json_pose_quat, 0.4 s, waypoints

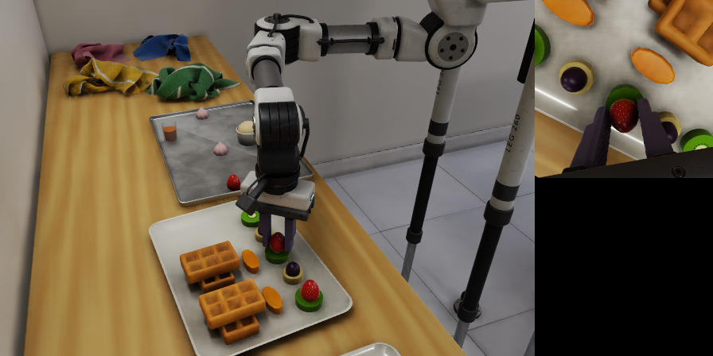R 672 313 41, 0 -1 -100, 86 -50 1, 29. Base. Camera 799 929 583, -15 -82 -55, -98 19 -2
{"arm": {"position": [0.672, 0.313, 0.041], "rotation": [0.004, 0.867, 0.498, -0.001], "gripper": 0.029}, "base": [0.000, 0.000, 0.000]}

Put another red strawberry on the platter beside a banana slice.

{"arm": {"position": [0.671, 0.314, 0.035], "rotation": [0.003, 0.867, 0.498, -0.001], "gripper": 0.036}}
